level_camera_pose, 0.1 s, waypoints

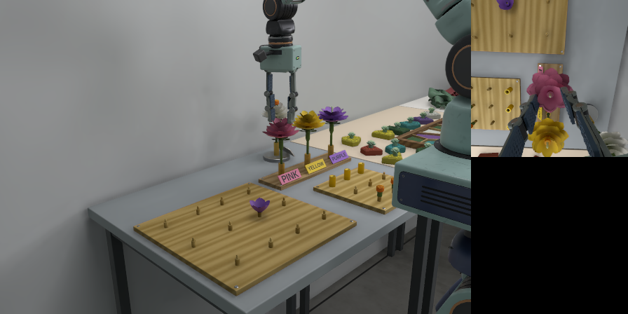R 115 289 1207, 1 100 0, -86 1 50, 45. Base. Camera 475, -1 32 95, 100 4 0
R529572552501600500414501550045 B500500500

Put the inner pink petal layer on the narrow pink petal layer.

R529572552501600500414501550057
